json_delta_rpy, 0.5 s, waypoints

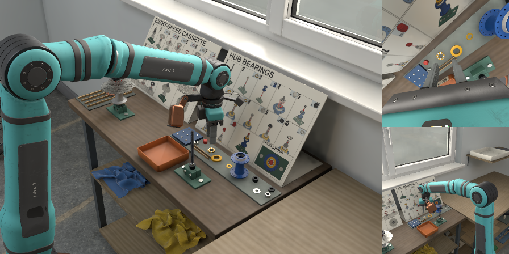R 678 22 73, 0 -1 -100, -41 -91 1, 32. Camera -57 -912 873, 48 69 -54, 82 -58 0

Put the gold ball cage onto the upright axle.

{"arm": {"position": {"x": 9.8, "y": 7.6, "z": -48.1}, "rotation": {"roll": 0.1, "pitch": 0.0, "yaw": 0.0}}}
